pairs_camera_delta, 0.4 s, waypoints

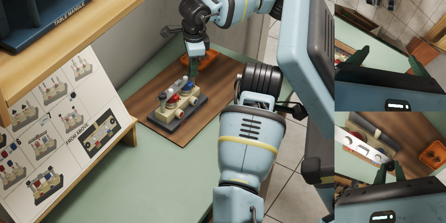R 79 -131 1502, 1 71 71, -13 -70 70, 23. L 175 92 1045, 1 70 71, -26 69 -68, 110. Base. Camera 1110, -1 -70 -71

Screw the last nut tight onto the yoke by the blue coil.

R: position x=+0 y=+0 z=+1 rotation rx=+0.0 ry=+4.2 rz=+4.3 grip=-5 | L: position x=+0 y=+0 z=+0 | base forward=+0 left=+0 turn_left=+0.0
